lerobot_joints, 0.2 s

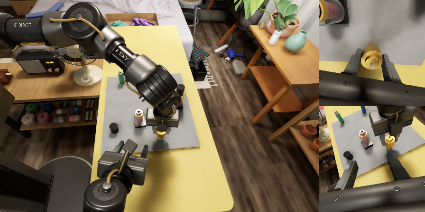R joints 71 38 -60 116 -60 -6 -93, 523 -56 185, 23 75 -62, 96 -30 0, 62. L joints 99 -6 -119 54 -70 25 51, 628 46 73, 0 0 -100, 98 -19 0, 41. Torso joints 680. Base. Camera 552 -253 666, 12 57 -81, 99 -14 4
{"right_j1.pos": 70.9, "right_j2.pos": 37.9, "right_j3.pos": -60.3, "right_j4.pos": 116.4, "right_j5.pos": -60.1, "right_j6.pos": -5.8, "right_j7.pos": -92.7, "right_grip.pos": 57, "left_j1.pos": 99.1, "left_j2.pos": -6.0, "left_j3.pos": -119.2, "left_j4.pos": 53.7, "left_j5.pos": -70.3, "left_j6.pos": 24.7, "left_j7.pos": 50.9, "left_grip.pos": 37, "t1.pos": 680.3, "forward.pos": 0.0, "left.pos": 0.0, "turn_left.pos": 0.0}

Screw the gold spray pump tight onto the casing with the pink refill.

{"right_j1.pos": 70.9, "right_j2.pos": 37.9, "right_j3.pos": -60.3, "right_j4.pos": 116.4, "right_j5.pos": -60.1, "right_j6.pos": -5.8, "right_j7.pos": -92.7, "right_grip.pos": 57, "left_j1.pos": 99.1, "left_j2.pos": -6.1, "left_j3.pos": -119.3, "left_j4.pos": 53.5, "left_j5.pos": -70.3, "left_j6.pos": 24.8, "left_j7.pos": 50.8, "left_grip.pos": 2, "t1.pos": 680.2, "forward.pos": 0.2, "left.pos": 0.0, "turn_left.pos": 0.0}
